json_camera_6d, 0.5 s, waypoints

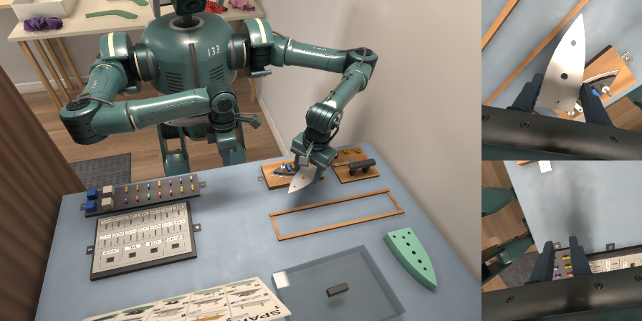R -45 -10 804, 0 66 75, 23 73 -64, 23. L 194 39 830, 0 68 74, -73 -50 46, 55. Base. Camera 743, 0 -67 -74
{"right": {"position": [-0.045, -0.010, 0.804], "rotation": [0.972, -0.177, 0.153, 0.234, 0.730, -0.643], "gripper": 0.023}, "left": {"position": [0.194, 0.039, 0.830], "rotation": [-0.679, 0.539, -0.498, -0.734, -0.503, 0.456], "gripper": 0.055}, "base": [0.000, 0.000, 0.000]}

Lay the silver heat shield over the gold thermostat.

{"right": {"position": [-0.045, -0.010, 0.804], "rotation": [0.973, -0.173, 0.151, 0.229, 0.725, -0.649], "gripper": 0.023}, "left": {"position": [0.193, -0.003, 0.867], "rotation": [-0.902, 0.313, -0.298, -0.432, -0.668, 0.606], "gripper": 0.049}, "base": [0.000, 0.000, 0.000]}
